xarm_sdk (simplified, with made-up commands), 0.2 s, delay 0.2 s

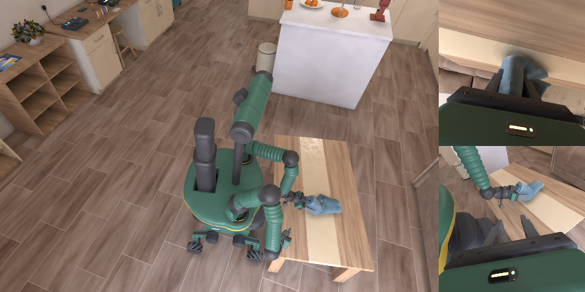R 328 -237 696, 35 74 -57, 91 -42 0, 45. L 556 26 503, 85 0 -53, 0 100 0, 45. Base. Camera 49 -871 2103, -9 64 -76, 99 14 0
right.set_servo_cartesian([328.3, -237.1, 695.8, -179.8, -55.1, 64.9])
right.set_gripper_position(351)
left.set_servo_cartesian([556.2, 25.5, 502.7, 179.5, 58.0, 179.4])
left.set_gripper_position(349)
base.move(0.0, 0.0, 0.0)

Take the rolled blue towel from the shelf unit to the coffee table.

right.set_servo_cartesian([328.2, -237.1, 695.8, -179.7, -55.1, 64.8])
left.set_servo_cartesian([540.0, 30.1, 540.8, 179.5, 55.2, 175.3])
left.set_gripper_position(833)
